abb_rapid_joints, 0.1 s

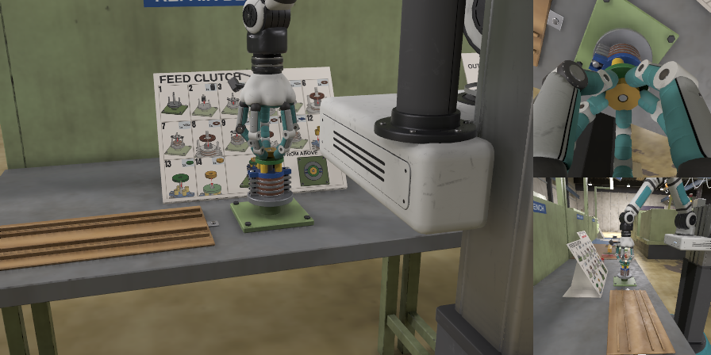R joints -26 29 113 0 37 139, 497 211 141, 0 0 -100, -40 -92 0, 29, tips 0 -20 146, 20 -8 146, 15 18 146, -13 20 146, -21 -6 146. Torso joints 755. Base. Camera -495 430 406, 93 -20 -30, -22 -98 -1
MoveAbsJ [-25.5,29.3,113.3,0.2,37.4,138.7], vmax, fine, tool0;
g_MoveTo 29.1;
Set_thumb [0.0,-20.4,145.6];
Set_index [19.8,-8.1,145.9];
Set_middle [14.6,18.0,146.1];
Set_ring [-12.6,20.5,145.5];
Set_little [-20.7,-6.1,145.8];
Set_torso [755.0];
Set_base [0.0,0.0,0.0];

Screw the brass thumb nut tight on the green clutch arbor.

MoveAbsJ [-25.3,29.2,113.3,0.2,37.5,161.0], vmax, fine, tool0;
g_MoveTo 14.0;
Set_thumb [0.0,4.7,128.8];
Set_index [-13.2,10.9,116.9];
Set_middle [-9.4,-13.1,117.1];
Set_ring [5.2,-12.8,119.5];
Set_little [13.7,6.7,117.9];
Set_base [-0.1,-0.1,0.0];
